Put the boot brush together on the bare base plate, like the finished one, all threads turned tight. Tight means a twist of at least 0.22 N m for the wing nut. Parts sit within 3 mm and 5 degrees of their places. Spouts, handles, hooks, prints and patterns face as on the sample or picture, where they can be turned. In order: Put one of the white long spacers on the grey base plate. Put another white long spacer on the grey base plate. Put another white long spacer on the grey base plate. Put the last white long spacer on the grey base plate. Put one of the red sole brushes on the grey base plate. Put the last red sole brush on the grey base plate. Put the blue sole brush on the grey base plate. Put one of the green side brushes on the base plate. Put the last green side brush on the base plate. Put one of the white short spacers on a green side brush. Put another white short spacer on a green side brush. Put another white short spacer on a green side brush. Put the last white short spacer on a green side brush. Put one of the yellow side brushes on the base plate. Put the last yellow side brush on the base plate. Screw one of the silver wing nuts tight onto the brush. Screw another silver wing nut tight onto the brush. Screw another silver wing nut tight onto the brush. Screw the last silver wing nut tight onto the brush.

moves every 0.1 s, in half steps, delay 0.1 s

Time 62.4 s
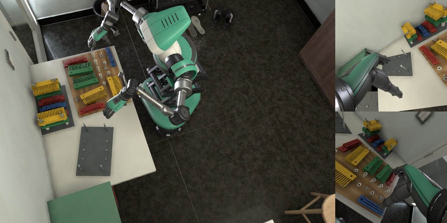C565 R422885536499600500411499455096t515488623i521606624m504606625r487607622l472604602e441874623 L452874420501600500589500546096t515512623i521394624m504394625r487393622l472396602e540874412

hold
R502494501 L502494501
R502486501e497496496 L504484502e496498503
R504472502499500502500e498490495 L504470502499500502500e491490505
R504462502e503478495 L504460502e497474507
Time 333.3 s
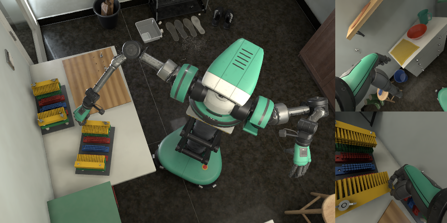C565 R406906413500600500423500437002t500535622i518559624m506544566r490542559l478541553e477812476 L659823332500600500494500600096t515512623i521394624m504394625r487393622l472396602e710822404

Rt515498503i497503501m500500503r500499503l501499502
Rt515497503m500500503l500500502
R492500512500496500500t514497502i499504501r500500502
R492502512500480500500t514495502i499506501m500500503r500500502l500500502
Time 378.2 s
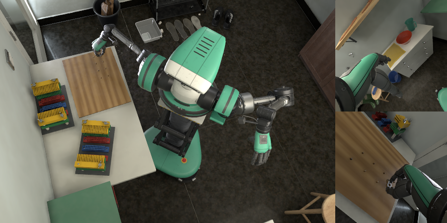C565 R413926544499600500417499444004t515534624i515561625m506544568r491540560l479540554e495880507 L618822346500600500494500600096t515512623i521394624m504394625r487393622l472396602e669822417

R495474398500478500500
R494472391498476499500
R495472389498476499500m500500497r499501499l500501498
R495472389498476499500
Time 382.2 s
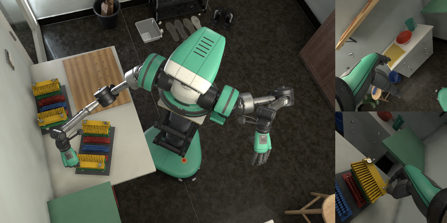C565 R402899351498600500545501411004t515534624i515561625m506545562r490542556l478541551e438867435 L617822346500600500494500600096t515512623i521394624m504394625r487393622l472396602e669822417

hold
R500502500
hold
hold
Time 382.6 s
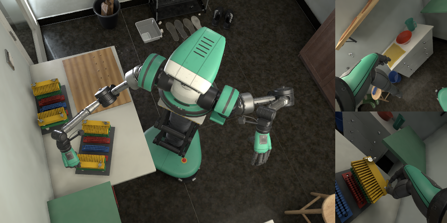C565 R402900351498600500545501411004t515534624i515561625m507545562r490542556l478541551e439868436 L617822346500600500494500600096t515512623i521394624m504394625r487393622l472396602e669822417

R496502503501498498500
R493508506
R494512504
R499514502
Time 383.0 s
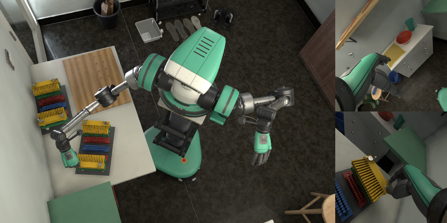C565 R401901352499600500546501411004t515534624i515561625m507545562r490542556l478541551e439867435 L617822346500600500494500600096t515512623i521394624m504394625r487393622l472396602e669822417

R500514500
R500514500
R500508500
hold
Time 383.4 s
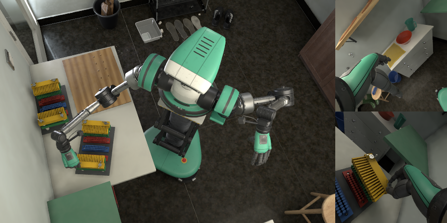C565 R401904352499600500546500411004t515534624i515561625m507545562r490542556l478541551e439868435 L618822346500600500494500600096t515512623i521394624m504394625r487393622l472396602e669822417

R500502500
hold
Rt501507498i501493498
R500500500t500502500i500498500
R496496500t500499500i500501500
R477492502t500499500i500501500
R458490509t500498500i500502500
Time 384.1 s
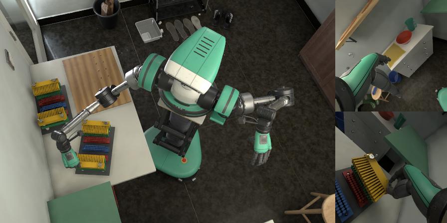C565 R400903352499600500546501411006t515533625i515563626m506545562r490542556l478541551e439867434 L618822346500600500494500600096t515512623i521394624m504394625r487393622l472396602e669822417

R458494529t500497500
R473498547t500493500i500504500m500500502r500499501l500499501
R500500555t500488500i500510499r500497503l501498503
R525498550t500489500i500510499m500498507r500499506l500498505
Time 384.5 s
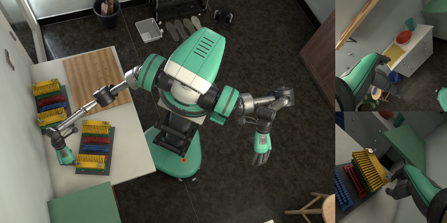C565 R394902358499600500546500411014t515528624i515570626m506545564r490541557l478541552e437867439 L617822345500600500494500600096t515512623i521394624m504394625r487393622l472396602e669822417

R545498521i501508499m500498508r500499505
R550498493m500499507l500500502
R537500464m500501505r500500502l501500502
R513502449t500499500r500500502
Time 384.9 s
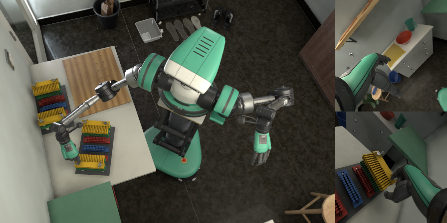C565 R401902361499600500546501411026t515519624i515577625m506543572r490540562l478539556e439871444 L617822346500600500494500600096t515512623i521394624m504394625r487393622l472396602e669822417

R481502451i501503500r500500502
R460502468r500500502l500500502
R452500499i499502500r500500502
R458500529
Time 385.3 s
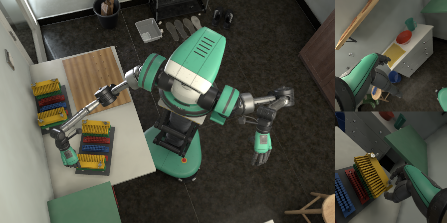C565 R397903353499600500546501411028t515518624i517580625m506544574r490540565l479539558e438865434 L618822346500600500494500600096t515512623i521394624m504394625r487393622l472396602e669822417

R480500548i498498501
R507500550i499495501
R534500536500500500500i500492500
R550502515i502490500
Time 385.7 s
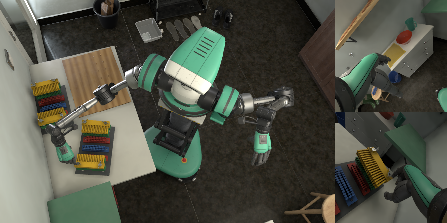C565 R394902361498600499546500411030t515518624i513583626m506544574r490540566l479539559e437868443 L617822346500600500494500600096t515512623i521394624m504394625r487393622l472396602e669822417

R552502484
R537500460i502496500
R507500448i501501500
R478502452i500504500
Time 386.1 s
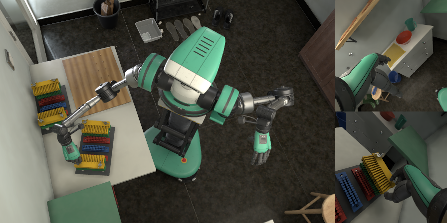C565 R402902358499600500546500411024t515518624i516570625m507544574r490540566l479539559e439870440 L618822346500600500494500600096t515512623i521394624m504394625r487393622l472396602e669822417

R457502478i499506500
R452502504i499507501
R462500533
R483500550i499500500
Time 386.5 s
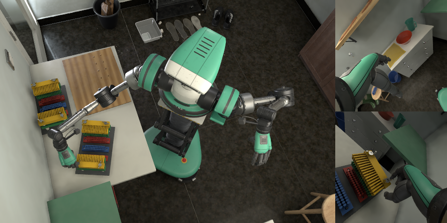C565 R395903355500600500546500411028t515518624i516579626m507544574r490540566l479539559e437865435 L618822345500600500494500600096t515512623i521394624m504394625r487393622l472396602e669822417

R513500548i499497500
R537500535i500494500
R552500507i501493500
R550500479i502494499
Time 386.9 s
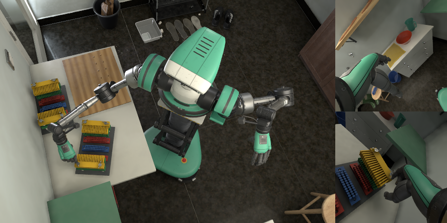C565 R397903363498600499546500411029t515518624i513579626m507544574r490540566l479539559e438870445 L617822346500600500494500600096t515512623i521394624m504394625r487393622l472396602e669822417

R531502457i502496499
R502502448
R474502457i500504501
R455502479i499506501
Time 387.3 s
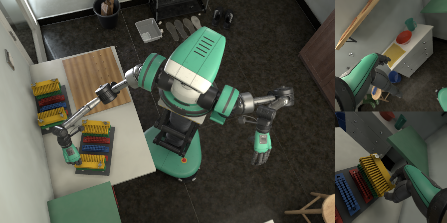C565 R401903355499600500546500411024t515518624i516570624m507544574r490540566l479539559e438868437 L618822346500600500494500600096t515512623i521394624m504394625r487393622l472396602e669822417

R453502511i499508501
R465502537i499504500
R492500549
R519500549i499497500
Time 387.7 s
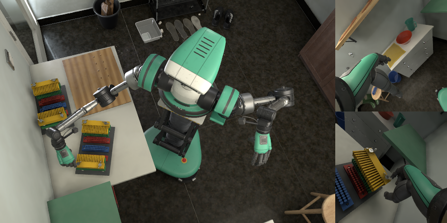C565 R393903358499600500546500411029t515518624i515581625m507544574r490540566l479539559e437866438 L617822345500600500494500600096t515512623i521394624m504394625r487393622l472396602e669822417

R542500529i500494500
R555500501i502493500
R546498473i502495500
R527500453i502497500
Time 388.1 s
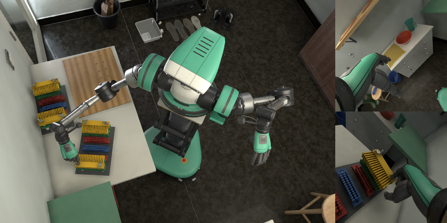C565 R400903362499600500546500411026t515518624i514574625m507544574r490540566l479539559e439871444 L617822346500600500494500600096t515512623i521394624m504394625r487393622l472396602e669822417

R495502449i501502501
R474504457i500505501
R486508473i500506501
R509510486i499505500
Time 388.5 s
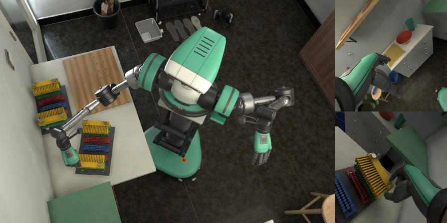C565 R399903353499600500546500411026t515518624i516574626m507544574r490540566l479539559e439867435 L618822346500600500494500600096t515512623i521394624m504394625r487393622l472396602e669822417

R518508495
Ri499499500
hold
hold
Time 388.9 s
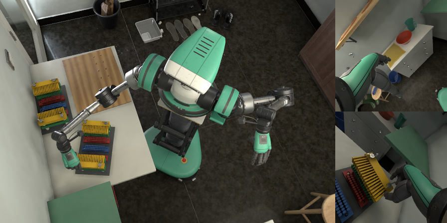C565 R401905352499600500546500411027t515518624i515576626m507544574r490540566l479539559e439869435 L617822346500600500494500600096t515512623i521394624m504394625r487393622l472396602e669822417

R498500499t500503500i500497500
Rt500509500i500491500
R500502500t500503500i500496500
R500502500t501513498i501486497m500500499r500500499l500500499
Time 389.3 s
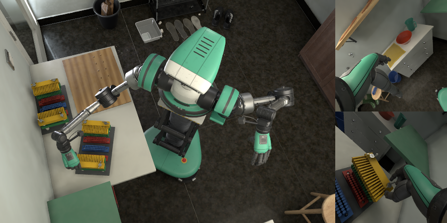C565 R401905352499600500546500411018t515523625i515569626m507544574r490540566l479539559e439868435 L617822346500600500494500600096t515512623i521394624m504394625r487393622l472396602e669822417

Rt503529490i504471489m500500497r500500497l500500498
R500502500500506500500t505543480i507460479l501500497
R499500502500534500500i507466481m500500497r500500497
R499500502500566500500t505535482i508465480m500500497r500500497l501501498
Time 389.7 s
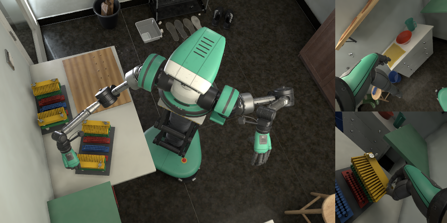C565 R401905352499600500538500407002t515535622i516560623m507544571r490540563l479539556e440870438 L617822346500600500494500600096t515512623i521394624m504394625r487393622l472396602e669822417

R499500502500584500500t505536481i507464479m500500497r500500497l501501498
R499500502499588502500t506532484i506468483m500500497r500500497l500500498
R498500499500588500500t506529486i506470485m500500497r500500497l500500498
R498500499500588500500t506523491i504476490m500500497l500500498
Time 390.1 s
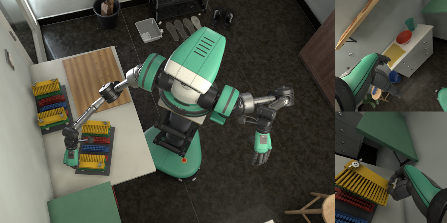C565 R401905352499600500479500402002t513535622i516560624m507544567r491540559l479540554e443877447 L618822346500600500494500600096t515512623i521394624m504394625r487393622l472396602e669822417

R497500501500588500500t505515495i502483494m500500497r500501497l500501498
R499500502500588500500t504508498i502491497m500500497l500501498
R497502501500588500500t503501500i500498500m500500497
R497502501500588500500t503499500i500501500m500501499r499502500l500501500
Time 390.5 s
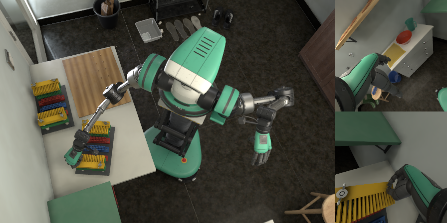C565 R401905352500600499426499433005t514533623i516560624m507544563r491541557l479541551e449882445 L618822346500600500494500600096t515512623i521394624m504394625r487393622l472396602e669822417

R499502502502588501500t504499500m500500502r499502501l500500501
R499502502502588501500t504502500i499499500m500500503r499501502l500500502
R499500502502588501500t505507499i500495499
R499500502500588500500t503515496i502486495r500500501
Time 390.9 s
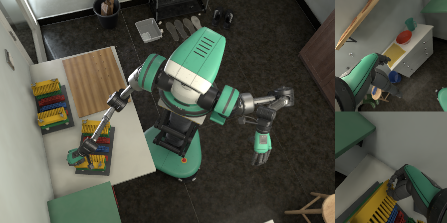C565 R401905352499600499401499488006t513532623i516560624m507544565r490542558l478541553e454883432 L618822346500600500494500600096t515512623i521394624m504394625r487393622l472396602e669822417

R499500502500588500500t504524491i503478490r500500499l501500499
R499500502502588501500t506519493i502482493m500500498r500501498
R501500503503590499500t509518494i500485494
R500500504501590498500t512516495i500487495m500501498l500501499
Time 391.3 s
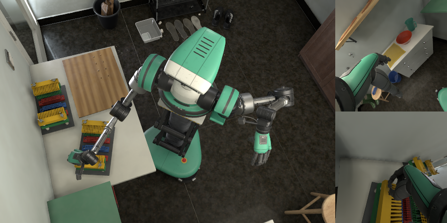C565 R401905352499600498413500549003t507533622i518558624m507544564r490543557l479541552e459877416 L617822346500600500494500600096t515512623i521394624m504394625r487393622l472396602e669822417

R500500504500588500500t512514497i500489497r500501499
R503500504500584500500t513510498i500493498
R503500504501556498500t514507499i499497499m500500499l500500499
Rt513505500i499499500
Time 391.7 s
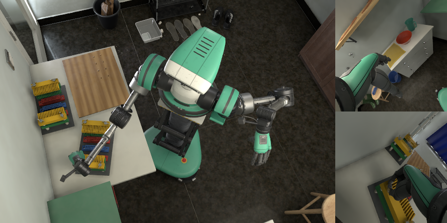C565 R400905352499600498449501586003t506533622i518558624m507545563r490543556l478542551e460864402 L617822346500600500494500600096t515512623i521394624m504394625r487393622l472396602e669822417

Rt512503501i498500500m500499501r500499501l500499501
Rt512502501i498501500m500499503r500499502l501499502
R504502502501506498500t510500501i498502500m500499504r500499503l501499503
R504502502501524498500m499499504r500499503l501499503
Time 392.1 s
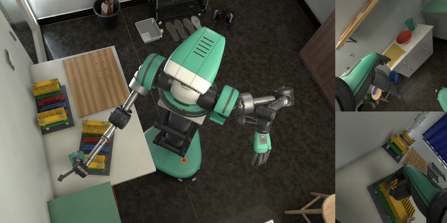C565 R400905352499600498451501587004t505532623i518558624m507544565r490542558l478541553e460863402 L617822346500600500494500600096t515512623i521394624m504394625r487393622l472396602e669822417

R504502502501542498500t511499501m499500504r500499503l500499503
R505500503501540498500i498503501m500500504r500499503
R506500501500524500500l500500502
Rm500500502r500499502l501500502
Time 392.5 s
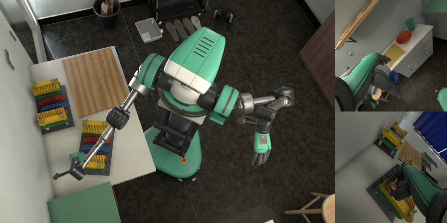C565 R400905352498600499471500596003t502533622i518558624m506544570r490541562l478540556e458851397 L617822346500600500494500600096t515512623i521394624m504394625r487393622l472396602e669822417

R506500501499504497500
Rt513498502m500500501r500500501
Rm500500501r500500501
R506502501498492499500t513497502i499505501
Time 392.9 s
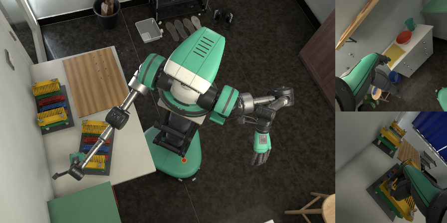C565 R400905352499600499471501596003t502533622i518558624m506544571r490541564l479540557e458850396 L617822346500600500494500600096t515512623i521394624m504394625r487393622l472396602e669822417

R505502503498474499500t512493502i498509501m500500502r500500501l500499501
R505502503501458498500t512488502i498514501m500500502r500500502
R504502502501448498500t511487502i498516501m500500502l500500502
R501500503501434498500t510488502i497517502
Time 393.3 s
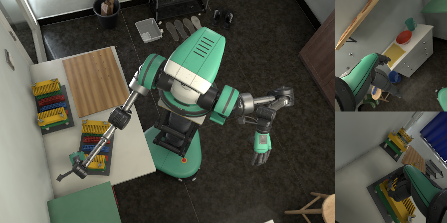C565 R401905352499600499447500585017t511523624i517567625m506544574r490540565l479539559e461865403 L617822346500600500494500600096t515512623i521394624m504394625r487393622l472396602e669822417

R500498504500424500500t508493501i497512501l500500501
R499484502498446499500t502498500i498504500
R500464500498476499500t499501500i500498500
R501444498
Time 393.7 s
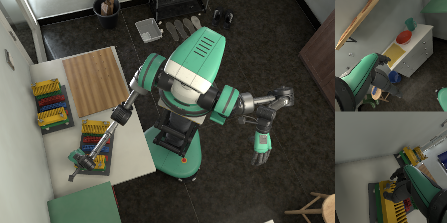C565 R401901353499600499420500560027t517518624i515577626m506544574r490540566l478539560e460875412 L617822346500600500494500600096t515512623i521394624m504394625r487393622l472396602e669822417

R505432498t498501500e516488476
R518426504e554496457
R535430510e581502450
R555442519e596508455
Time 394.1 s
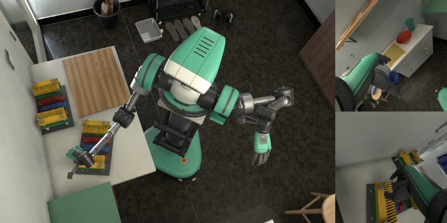C565 R404887353500600498420501560025t515519624i515575626m506544574r490540566l478539560e469874405 L617822346500600500494500600096t515512623i521394624m504394625r487393622l472396602e669822417

R570450524e601508464
R576458527e599506474
R571462527e589500480
R558470523e570498487
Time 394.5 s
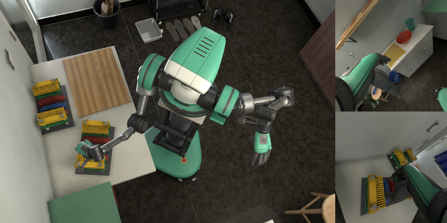C565 R419878358499600497420501560025t515519624i515575626m506544574r490540566l478539560e488875399 L618822346500600500494500600096t515512623i521394624m504394625r487393622l472396602e669822417

R543478516e548496492
R523490508e526498497
hold
hold
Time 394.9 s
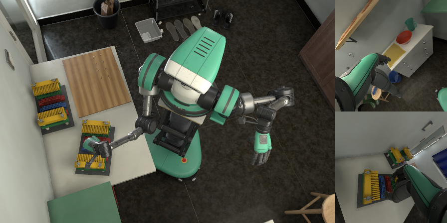C565 R425875361499600498420501560025t515519624i515575626m506544574r490540566l478539560e495875398 L618822346500600500494500600096t515512623i521394624m504394625r487393622l472396602e669822417

hold
hold
hold
hold
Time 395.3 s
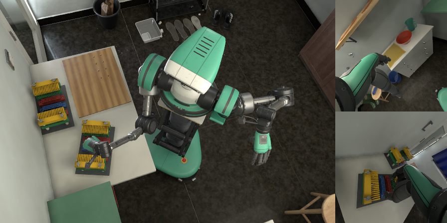C565 R424875361499600498420501560025t515519624i515575626m506544574r490540566l478539560e495875398 L617822346500600500494500600096t515512623i521394624m504394625r487393622l472396602e669822417

hold
R500500500
hold
hold
